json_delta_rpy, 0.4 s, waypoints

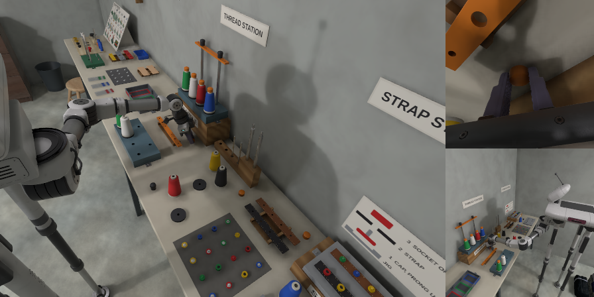R 787 291 17, 29 -18 -94, 50 86 0, 24. Base. Camera 345 -571 830, 45 60 -67, 84 -54 8

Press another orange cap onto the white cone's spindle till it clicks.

{"arm": {"position": {"x": -14.2, "y": 7.7, "z": 43.4}, "rotation": {"roll": -0.1, "pitch": 0.0, "yaw": -4.6}, "grip": 0.00}, "base": {"forward": -0.1, "left": 0.0, "turn_left": 0.0}}
